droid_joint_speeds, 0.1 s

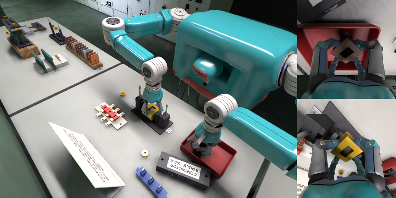R joints 85 36 -78 114 87 -84 -3, 355 -69 58, -1 -1 -100, -14 99 -1, 46, tips 0 -29 123, 31 0 123, 0 30 123, -32 0 123. L joints 72 55 -76 135 -100 85 57, 303 176 34, 0 1 -100, 80 -61 -1, 50, tips 0 32 122, 29 0 122, 0 -32 122, -30 0 122. Torso joints 455. Base. Camera 670 288 588, -45 -55 -70, -79 61 3

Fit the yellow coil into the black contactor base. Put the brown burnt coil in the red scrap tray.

[0.00, -0.01, 0.00, -0.01, 0.00, 0.00, 0.00, 0.75, 0.000, -0.040, 0.010, 0.070, -0.010, 0.020, 0.000, 0.070, 0.020, -0.080, -0.010, 0.020, 0.01, 0.01, 0.01, 0.01, 0.02, 0.00, 0.00, 0.72, 0.000, 0.039, 0.008, 0.050, -0.010, 0.020, -0.010, -0.039, 0.010, -0.050, -0.010, 0.010, 0.000, 0.000, 0.000, 0.00]
